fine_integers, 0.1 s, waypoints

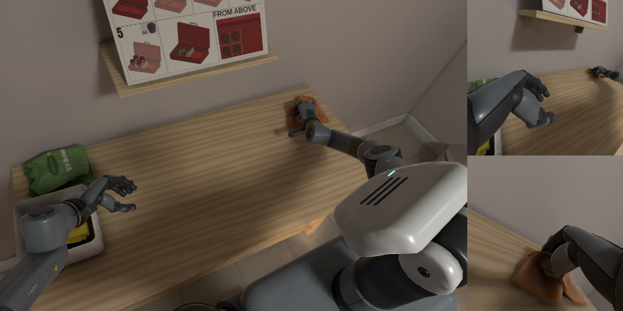R 713 -527 804, 52 -24 -82, 73 -36 57, 0, tips 19 45 118, 25 60 123, 6 62 123, -14 61 121. L 493 226 1014, -16 -69 -71, -97 23 0, 35, tips 16 -21 124, 26 -73 125, 6 -73 125, -15 -73 121. Base. Camera 66 227 1757, 48 -34 -81, -46 -88 10
71287,-52718,80426,22008,13732,4536,0,1882,4530,11797,2472,5998,12299,560,6155,12288,-1381,6088,12137,49276,22570,101423,15244,-19240,6321,3542,1635,-2092,12381,2587,-7262,12470,560,-7305,12489,-1495,-7348,12110,0,0,0

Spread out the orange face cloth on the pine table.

71246,-52662,80329,21994,13738,4567,0,1980,5721,11376,2373,4703,11879,560,5508,12159,-1411,5917,12132,49233,22548,101464,15269,-19329,6265,3527,1643,-2066,12383,2552,-7094,12463,560,-7312,12485,-1487,-7358,12108,1,0,7
